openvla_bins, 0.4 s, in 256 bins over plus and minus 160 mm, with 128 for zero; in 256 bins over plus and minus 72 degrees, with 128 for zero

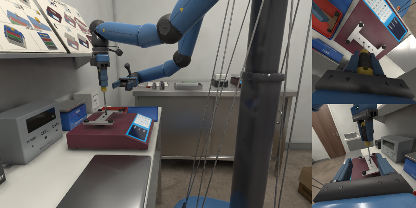R -176 -93 984, -24 30 -92, -97 -5 24, 70. L -232 -91 850, 2 97 24, 45 21 -87, 31. Base. Camera 363, -1 -97 -25

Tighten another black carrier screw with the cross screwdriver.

128 128 128 128 128 128 189 129 128 127 127 42 106 0 128 128 128
